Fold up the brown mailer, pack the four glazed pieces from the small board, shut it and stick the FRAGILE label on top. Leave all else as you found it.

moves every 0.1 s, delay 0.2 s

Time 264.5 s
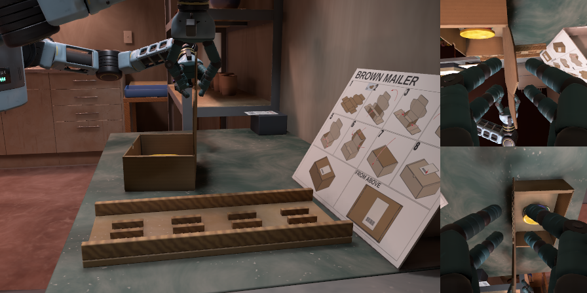C514 R486515448498598517400499497024t519480631i519520631m481520630r481480631e417485419 L480527536517557419598492515024t518520631i519480631m481480631r481521631e399513605

R498523504t500500501i500501501m500501501r500500501 L504516475e509504486
R498521504i500505502r500495502 L503515477e508503487
R498515503t500494502 L501511483
hold
R498503501i500502500
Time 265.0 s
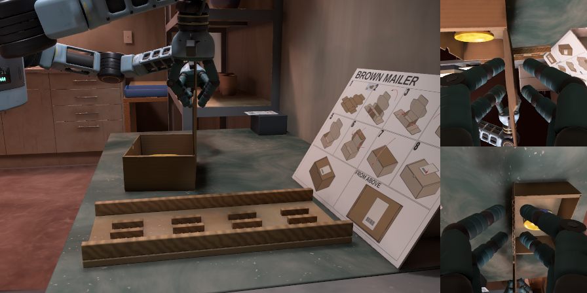C514 R486524449498598517400498497017t519482631i519516631m481516631r481484630e417490416 L482534527516557419599492513020t518518631i519482631m481482631r481518631e402515599

R498501501500499500500
hold
hold
hold
hold
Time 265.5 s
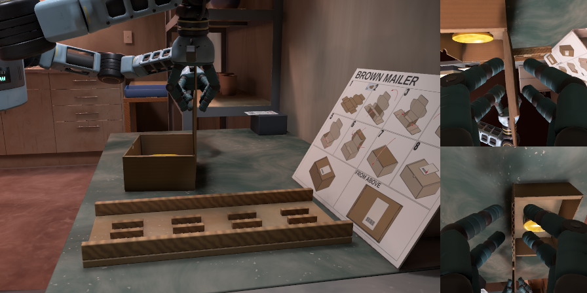C514 R486526449498598517400498496022t519481631i519519631m481519631r481481631e416491416 L482535525516557419599492514021t518518631i519481631m481481631r481519631e403515598

hold
R498499500
L499498501
R498499500
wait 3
Rt500505500i500495500m500495500r500505500 Lt500495500i500504500m500504500r500496500
hold
Rt500505500m500494500r500505500 Lt500495500i500504500m500504500r500496500
Rt500505500i500495500m500494500r500505500 Lt500495500i500504500m500504500r500496500
